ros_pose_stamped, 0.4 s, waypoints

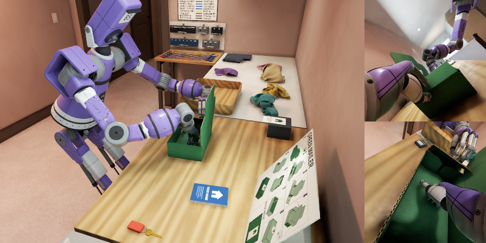R 514 -33 10, -2 -24 -97, 10 97 -24, 0, tips 64 96 80, 23 80 105, 5 82 110, -13 79 106. L 532 167 87, 17 -71 -68, -8 68 -73, 16, tips 15 -31 124, 21 -61 125, 4 -64 126, -13 -63 121. Base. Camera 843 -1032 701, -29 84 -46, 94 33 -1
right_pose: {position: {x: 0.5142, y: -0.0335, z: 0.0096}, orientation: {x: -0.053, y: -0.991, z: 0.120, w: 0.001}}
right_gripper: {position: 0.0000}
right_thumb: {thumb_x: 0.0642, thumb_y: 0.0956, thumb_z: 0.0800}
right_index: {index_x: 0.0229, index_y: 0.0804, index_z: 0.1051}
right_middle: {middle_x: 0.0049, middle_y: 0.0823, middle_z: 0.1100}
right_ring: {ring_x: -0.0134, ring_y: 0.0786, ring_z: 0.1060}
left_pose: {position: {x: 0.5317, y: 0.1673, z: 0.0874}, orientation: {x: -0.068, y: 0.915, z: -0.394, w: 0.061}}
left_gripper: {position: 0.0162}
left_thumb: {thumb_x: 0.0149, thumb_y: -0.0311, thumb_z: 0.1239}
left_index: {index_x: 0.0210, index_y: -0.0610, index_z: 0.1251}
left_middle: {middle_x: 0.0036, middle_y: -0.0636, middle_z: 0.1259}
left_ring: {ring_x: -0.0127, ring_y: -0.0627, ring_z: 0.1214}
base: {forward: 0.0000, left: 0.0000, turn_left: 0.000}

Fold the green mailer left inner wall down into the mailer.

right_pose: {position: {x: 0.5141, y: -0.0353, z: 0.0049}, orientation: {x: -0.054, y: -0.990, z: 0.129, w: 0.005}}
right_thumb: {thumb_x: 0.0645, thumb_y: 0.0952, thumb_z: 0.0800}
right_index: {index_x: 0.0230, index_y: 0.0803, index_z: 0.1051}
right_middle: {middle_x: 0.0038, middle_y: 0.0883, middle_z: 0.1141}
right_ring: {ring_x: -0.0134, ring_y: 0.0789, ring_z: 0.1062}
left_pose: {position: {x: 0.5350, y: 0.1435, z: 0.0839}, orientation: {x: -0.047, y: 0.932, z: -0.355, w: 0.051}}
left_gripper: {position: 0.0165}
left_thumb: {thumb_x: 0.0150, thumb_y: -0.0309, thumb_z: 0.1239}
left_index: {index_x: 0.0212, index_y: -0.0626, index_z: 0.1253}
left_middle: {middle_x: 0.0035, middle_y: -0.0623, middle_z: 0.1255}
